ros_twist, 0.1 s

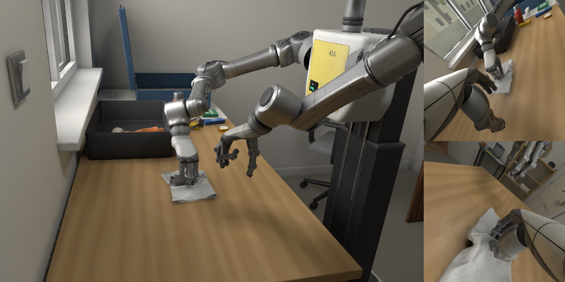R 600 63 14, 0 2 -100, -10 99 2, 0, tips 19 48 128, 24 65 133, 6 64 132, -11 44 65. L 500 244 142, 0 0 -100, -63 77 0, 69, tips 12 -8 134, 25 -93 135, 7 -94 136, -11 -43 71. Base. Camera 791 1065 551, -24 -90 -36, -97 23 5

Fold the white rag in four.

right_twist: {linear: {x: 0.000, y: 0.000, z: 0.000}, angular: {x: 0.00, y: 0.00, z: 0.00}}
right_gripper: {position: 0.000}
right_thumb: {thumb_x: -0.001, thumb_y: -0.020, thumb_z: 0.015}
right_index: {index_x: 0.000, index_y: 0.000, index_z: 0.000}
right_middle: {middle_x: 0.000, middle_y: 0.000, middle_z: 0.000}
right_ring: {ring_x: 0.000, ring_y: -0.001, ring_z: -0.010}
left_twist: {linear: {x: 0.000, y: 0.000, z: 0.000}, angular: {x: 0.00, y: 0.00, z: 0.00}}
left_gripper: {position: 0.069}
left_thumb: {thumb_x: 0.000, thumb_y: 0.000, thumb_z: 0.000}
left_index: {index_x: 0.000, index_y: 0.000, index_z: 0.000}
left_middle: {middle_x: 0.000, middle_y: 0.000, middle_z: 0.000}
left_ring: {ring_x: 0.000, ring_y: 0.000, ring_z: 0.000}
cmd_vel: {linear: {x: 0.000, y: 0.000}, angular: {z: 0.00}}
